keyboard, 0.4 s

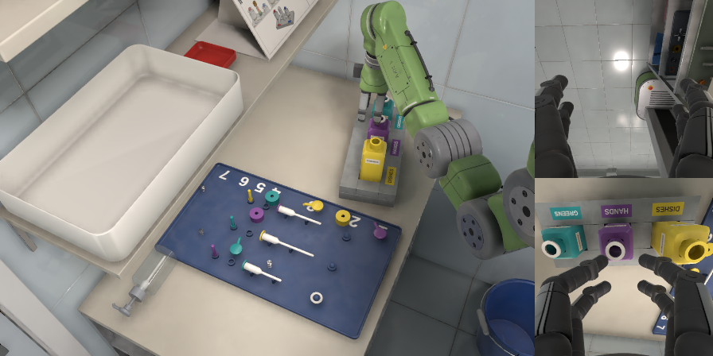R 201 853 908, 0 100 0, -28 0 -96, 35, tips 18 -26 147, 18 25 147, -18 25 146, -18 -25 146. L -259 917 109, 0 100 0, 51 0 86, 126, tips 18 74 147, 18 -74 147, -18 -74 147, -18 74 147. Base. Camera 1873, -5 77 64, 100 7 0

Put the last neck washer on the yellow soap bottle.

R> a48 s69 e3 x1 thumb 0 1 0
